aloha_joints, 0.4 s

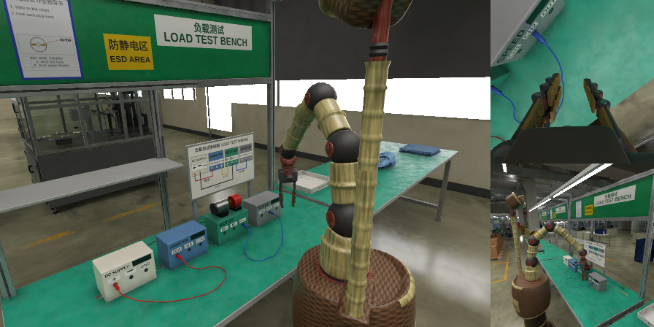R joints 50 11 30 96 0 43 12, 381 -412 160, 0 -1 -100, -88 -47 1, 43. Torso joints 213. Base. Camera -74 891 785, 45 -85 -29, -89 -46 -3
[0.867, 0.187, 0.519, 1.667, -0.008, 0.758, 0.217, 0.33, 0.213, 0.000, 0.000, 0.000]

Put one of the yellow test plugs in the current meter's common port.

[0.870, 0.189, 0.518, 1.665, -0.006, 0.759, 0.213, 0.33, 0.213, -0.011, -0.043, 0.000]
